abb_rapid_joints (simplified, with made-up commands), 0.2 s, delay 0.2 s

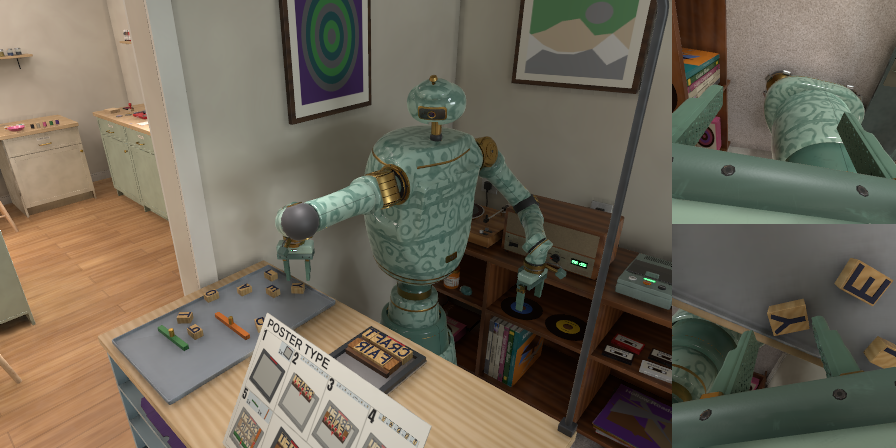R joints 119 77 92 136 79 84 -13, -129 -417 921, 2 0 -100, -73 -69 -2, 53. L joints 25 43 -54 116 75 -110 92, 331 207 762, 0 0 -100, 0 -100 0, 110. Torso joints 339. Base. Camera 962 -1146 1711, -70 57 -42, 65 76 -4
T_ROB_R: MoveAbsJ [119.3,77.1,91.9,136.4,79.2,84.1,-13.3], v10, fine, tool0;
T_ROB_R: g_MoveTo 52.7;
T_ROB_L: MoveAbsJ [25.3,43.0,-54.2,116.1,74.9,-109.6,91.8], v10, fine, tool0;
T_ROB_L: g_MoveTo 110.0;
Set_torso [339.4];
Set_base [0.0,0.0,0.0];

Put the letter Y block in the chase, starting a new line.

T_ROB_R: MoveAbsJ [119.4,77.7,92.5,135.9,80.3,83.1,-12.8], v20, fine, tool0;
T_ROB_L: MoveAbsJ [25.4,43.0,-54.3,116.1,74.9,-109.6,91.8], v10, fine, tool0;
